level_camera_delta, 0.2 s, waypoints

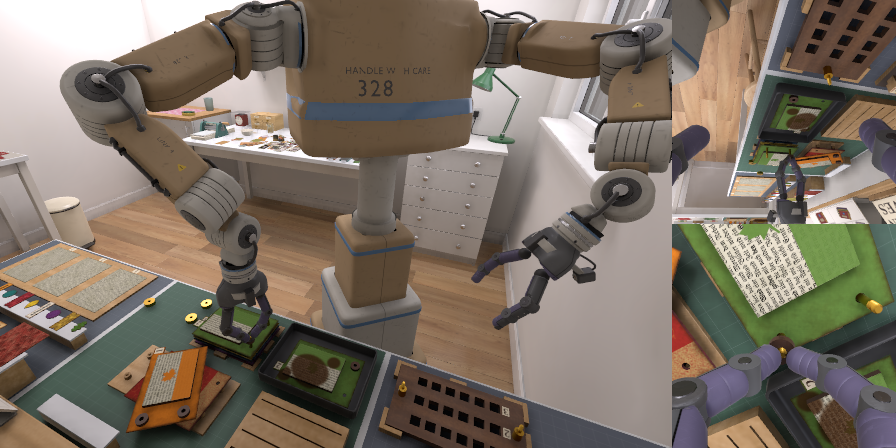R -165 494 449, 0 100 0, 80 0 60, 3, tips 0 -10 146, 0 9 145. L 268 365 418, -57 82 5, -9 0 -100, 95, tips 0 56 146, 0 -55 147. Base. Camera 560, 1 48 88, 100 -1 0

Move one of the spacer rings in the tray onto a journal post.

R500506500500500500497t500503499i500495498 L500500500500500500501t500500500i500500500 B500500500
